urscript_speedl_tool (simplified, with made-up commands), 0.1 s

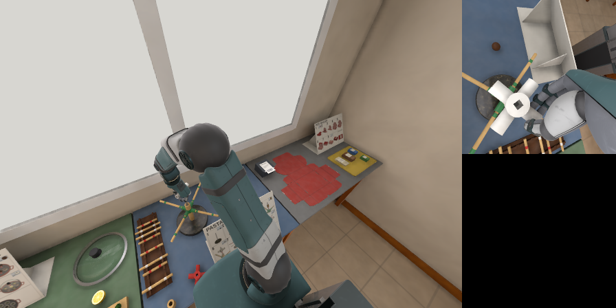R -259 661 427, -48 86 18, 78 51 -37, 15, tips 15 32 125, 24 62 126, 7 61 125. Base. Camera 1001, 0 67 74, 100 0 0

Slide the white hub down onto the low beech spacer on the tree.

speedl(in_tool([0.001, 0.011, 0.017, 0.00, 0.00, 0.00]), a=5)
rq_move(255)
set_thumb([0.000, 0.000, 0.000])
set_index([0.000, 0.000, 0.000])
set_middle([0.000, 0.000, 0.000])
set_base([0.000, 0.000, 0.00])
